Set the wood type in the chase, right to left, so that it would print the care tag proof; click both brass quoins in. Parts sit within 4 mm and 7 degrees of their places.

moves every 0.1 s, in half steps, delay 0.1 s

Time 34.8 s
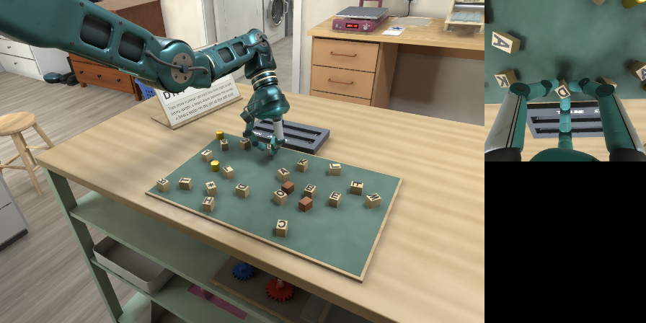C534 R510616438500600499459500591023t500478652i514508650m482511652e462549403

R500506500
hold
hold
hold
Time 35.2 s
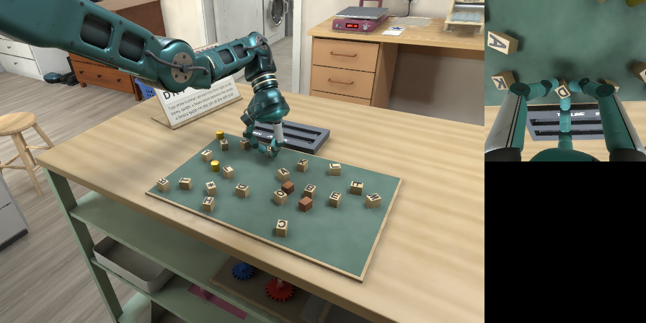C534 R510617438500600500459500591023t500478652i514508650m482511652e462549404

Rt500502500m502499499
Rt500501500m501500500
Rt500499500i501501500m499501500
Rt500498500i502501500m498501500
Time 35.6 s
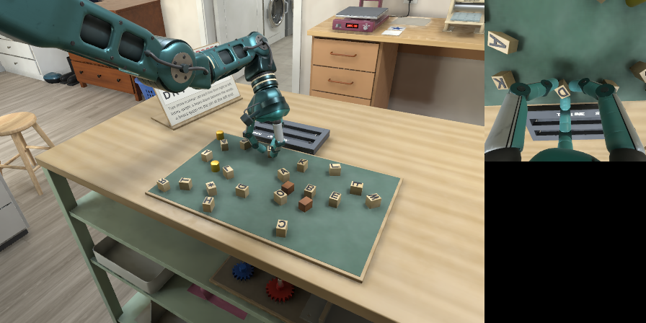C534 R510617438500600500459500591023t500478652i514508650m481511652e462549404

Rt500497500i503502500m498501500
Rt500497500i503502500m498501500
Ri505503501m498501500
Ri506503501m498501500
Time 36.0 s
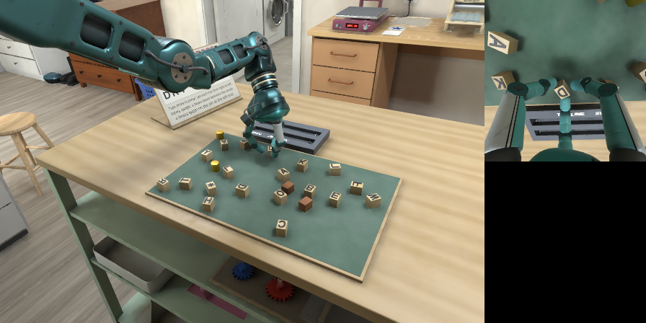C534 R510617438500600500459500591030t500475652i517510650m479512652e462549404

Rt500499500i505503501m498501500
Ri504502501
R500496500t500499500i502501501
R500490500
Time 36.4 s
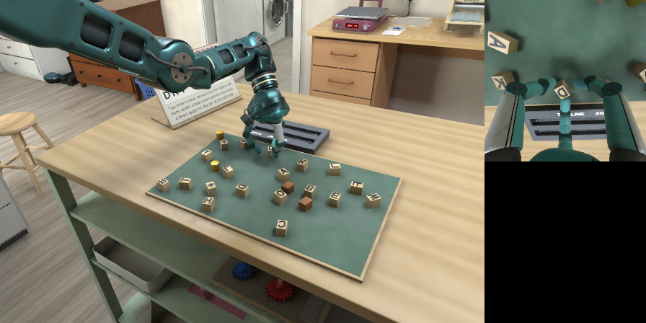C534 R510617438500600500459500591036t500473652i523513652m477513652e462549404

R500482500
R500474500
R501474502499506503500
R504478502499518506500
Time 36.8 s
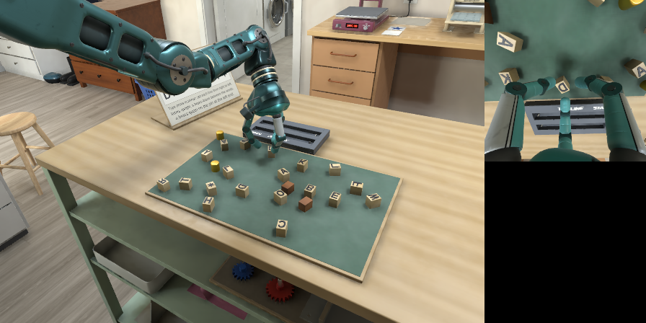C534 R510613438500600500459500591037t500473652i523513652m477513652e461549403

R514480510505538504500
R526484526518562495500
R533488533527584487500
R531490530529598486500
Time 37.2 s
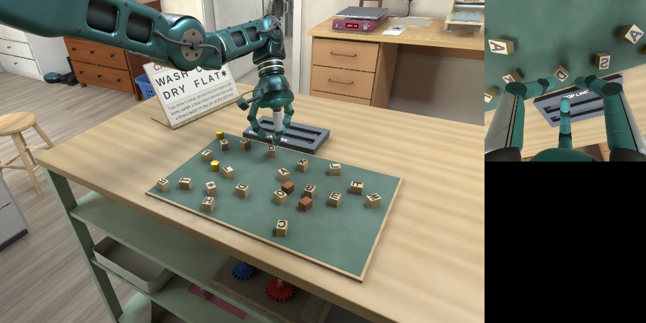C534 R514609442502600508494492599037t500473652i523513652m477513652e468540406

R526492522524606489500
R521494515520610494500
R510498505515612497500
R501500494507612503500
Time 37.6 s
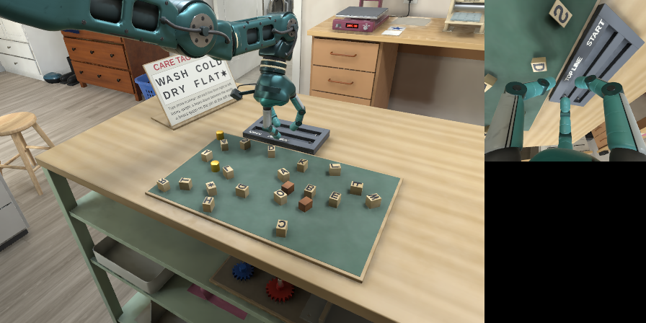C534 R520607447521597516565474572037t500473652i523513652m477513652e473534405

R490502485502610511500
R484500479500608514500
R480504472497606518500
R481504474499606520500
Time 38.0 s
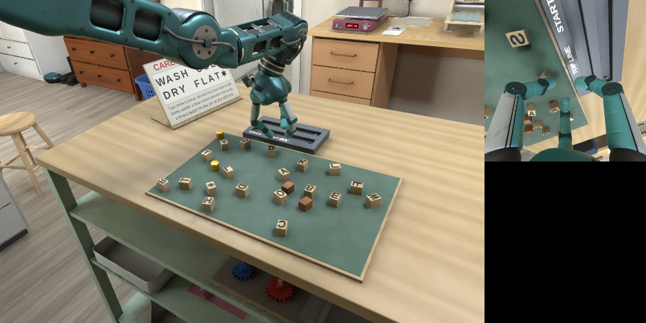C534 R517608443520598498598480501037t500473652i523513652m477513652e475538401

R482506479500604519500
R482508483503600519500
R486506485508588516500
R494504490511572510500
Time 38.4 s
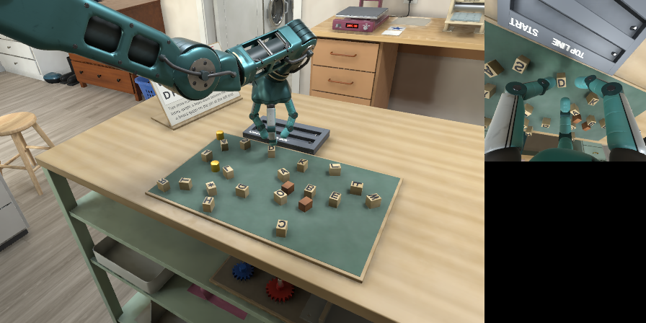C534 R513609439500600492573494432037t500473652i523513652m477513652e473548393

R497506495510554501500
R499508498508538495500
R497508499505522492500
hold
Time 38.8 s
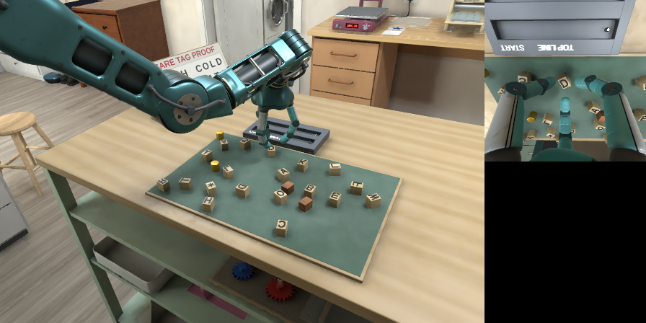C534 R512610438499600499543500410037t500473652i523513652m477513652e468559385

R500502500502502499500
hold
R502502499
hold
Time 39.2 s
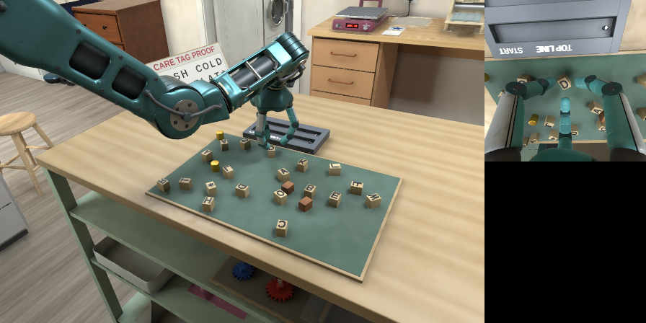C534 R512611438500600500541500409037t500473652i523513652m477513652e466561384

hold
hold
R502508499
R506518498
R503522498
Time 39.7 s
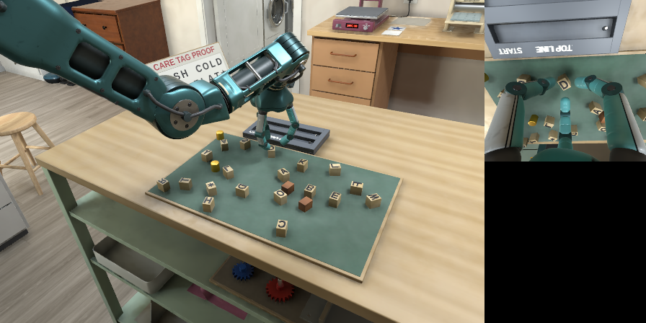C534 R512611438500600500541500409037t500473652i523513652m477513652e466561384

R502522499
R500518500
R500512500t500502500i498499500m502499500
Rt500508500i493496500m506496500
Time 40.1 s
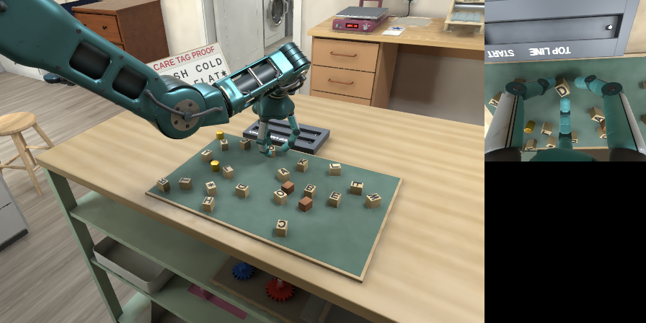C534 R513616438500600500541500409037t500473652i523513652m477513652e466561383

Rt500504500i498499500m502499500
R500500500t500503499i495497498m505497498
Rt500503499i495497498m506497498
hold
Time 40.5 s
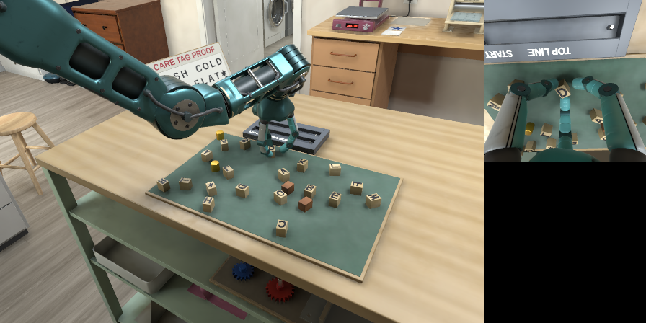C534 R513617438500600500541500409028t500478652i519511652m480511652e466561383

R500498500t500504499m504498499
R500490500i498499500
R500480500m504497499
R500470500
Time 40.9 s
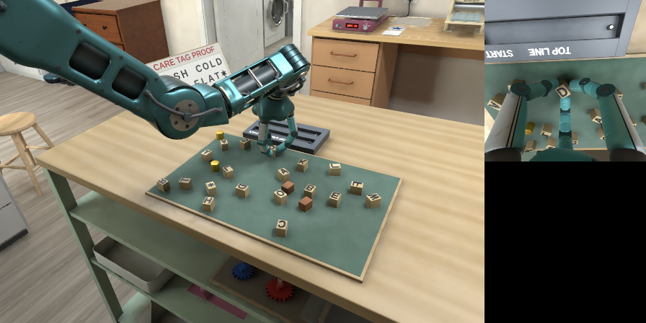C534 R513616438500600500541500409023t500479652i514508650m482511652e466561383

R499464503
R497470518498504501500
R498476542496512500500
R499472579494526502500
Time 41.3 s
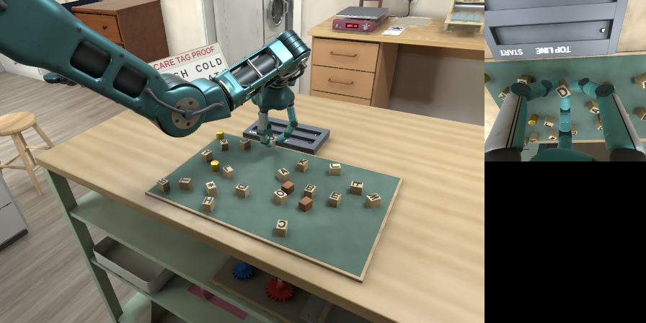C534 R513609439500600500540500408022t500479652i514508650m482511652e467560385

R498460611496538500500
R492454624499542498500
R485454621502542499500
R486460600503536498500
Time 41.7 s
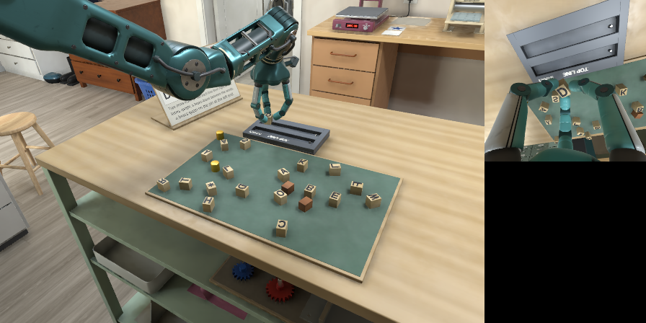C534 R512602460498600497517497401022t500479652i514508650m482511652e469547398

R489468571505526497500
R494482542505516497500
R500492522503508498500
R501498509
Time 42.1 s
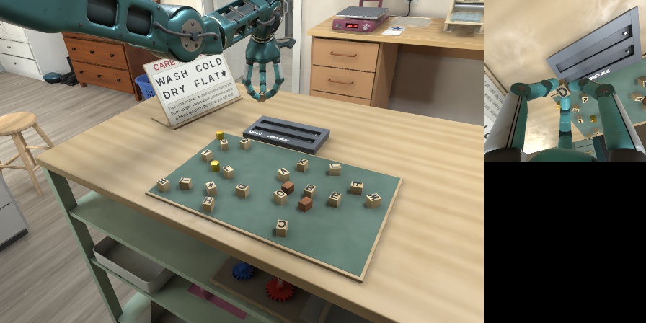C534 R509595477499600499496499400022t500479652i514508650m482511652e467536409

R500498504502500499500m504496498
hold
R500500500
Rm504496498
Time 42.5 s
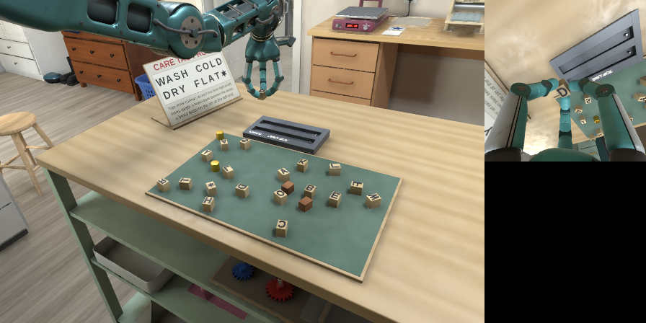C534 R510594478500600500495500400022t500479652i514508650m482511652e467536409

Rm504496498
Rm504496498
R502500499m504496498
Rm504496498
Rm504496498
Rm504496498
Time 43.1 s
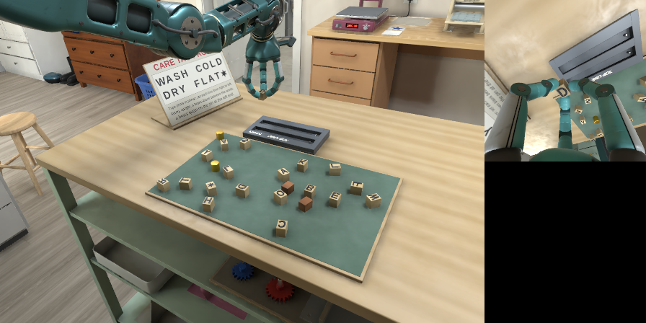C534 R510595478500600500495500400022t500479652i514508650m482511652e467536409

R500500500m504496498
R500504500m504496498
R500518500m504496498e498520501
R500534500m504496498e498540501
R500548500m504496498e498548501
R500550500m504495498e498546501
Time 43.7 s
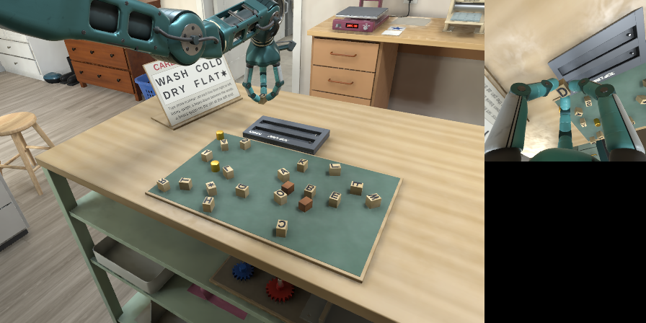C534 R510599478500600500495500400022t500479652i514508650m482511652e467540409

R500548500m504495498e498542501
R500540500m504495498e498542501
R500526500m503495498e500536500
Rm503495498
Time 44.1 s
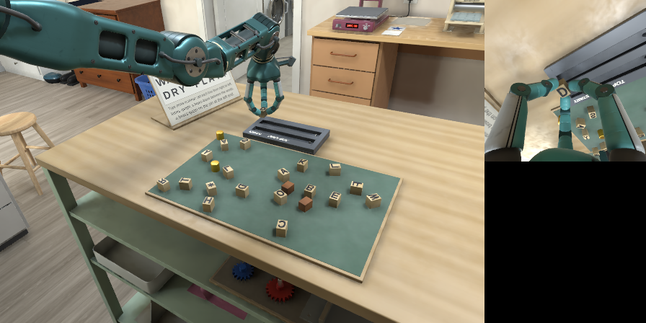C534 R510609478500600500495500400022t500479652i514508650m482511652e467549409

Rm503495498
Rm503495498
Rm503495498
Rm503495498
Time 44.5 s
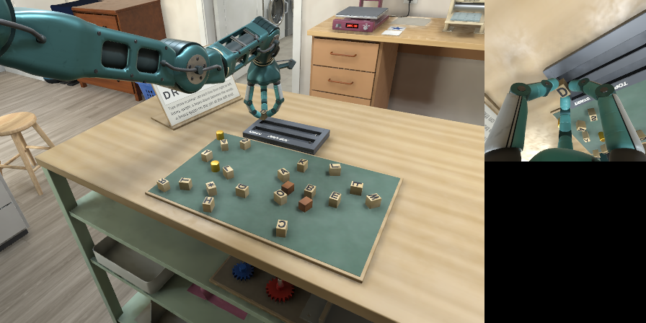C534 R510610478500600500495500400022t500479652i514508650m482511652e467552409

R502502499500502500500m503495498
R505502497499504498500m503495498
R509500496499506498500m503495498
R508502497m503495498
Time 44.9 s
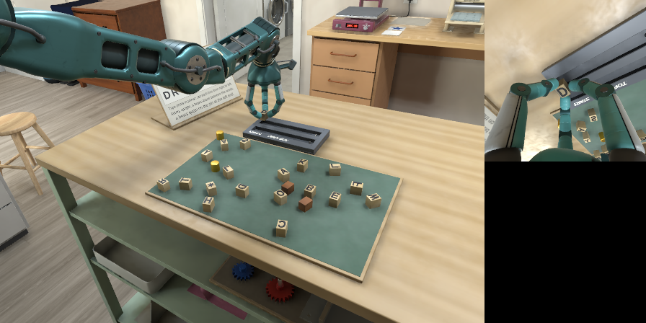C534 R511610478500600500493500400022t500478652i514508650m482510652e467552409

R503508498500502500500m503495498
R502510499m503495498
R500510500m503495498
R500510500m503495498
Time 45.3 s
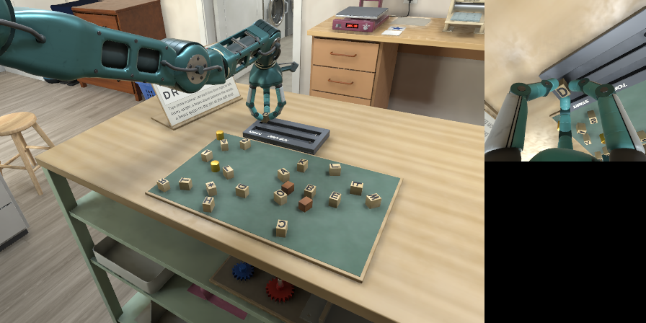C534 R511612477500600500492500400022t500478652i514508650m482510652e468551409

R500512500m503495498
R500512500m502495498
R500510500m502495498
R498510501m503495498
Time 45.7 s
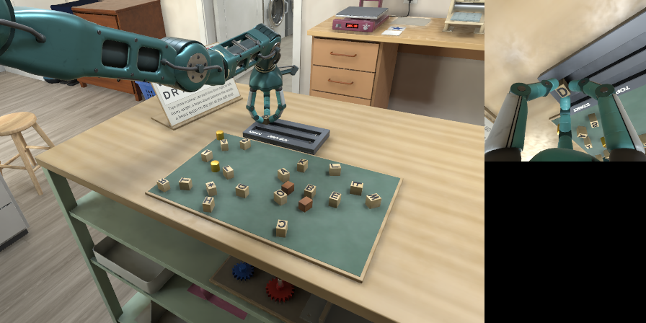C534 R511614477500600500492500400022t500479652i514508650m482511652e468551409

R497508502t500504498m503495498
R493502504m503495499
R492502503t500503499m503495498
Rm503495498
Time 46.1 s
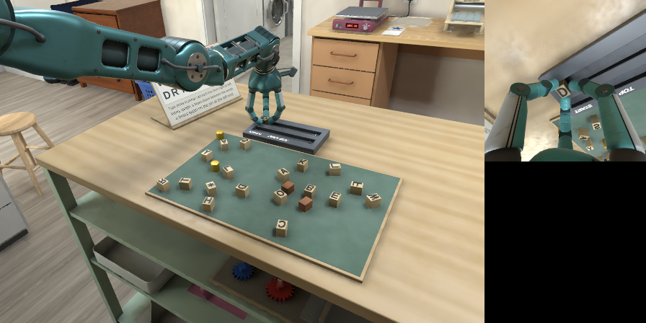C534 R511615478500600500492500400022t500479652i514508650m482511652e468551409

R498502501m502495498
Rm502495499
Rm502495499
Rt500501500m501498500
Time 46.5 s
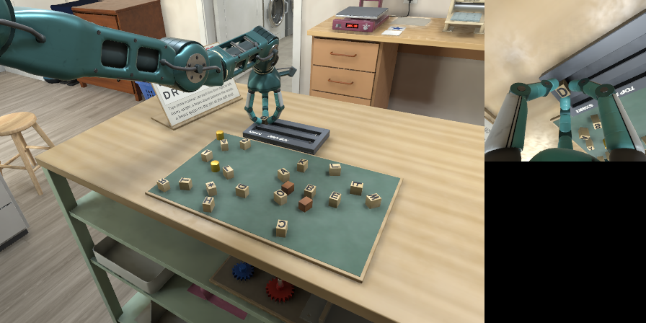C534 R510615478500600500492500400022t500479652i514508650m482511652e467551409

Rt500499500m499500500
Rt500499500i501501500
Rt500498500i502501500m498501500
Rt500498500i503502500m498501500
Rt500496500i504502500m496502500
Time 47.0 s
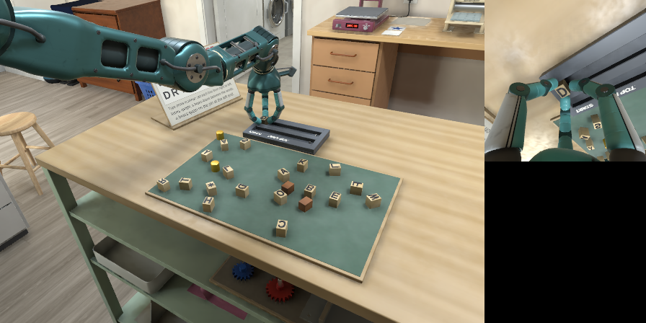C534 R510615478500600500492500400024t500477652i514508650m481511652e467551409

Rt500495500m496502500
Rm496502500
Rt500497500m497502500
hold
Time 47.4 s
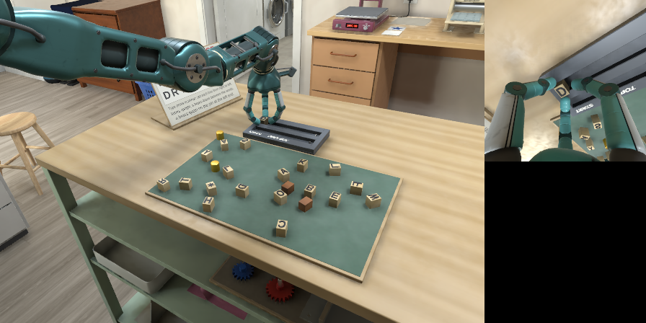C534 R510616478500600500492500400033t500473652i518510650m477513651e467551409

R500496500
R500490500t500497501i505503502m497502501
R500480500t500502500i501501501m503498500
R500472500t500499501i505503502m499501501
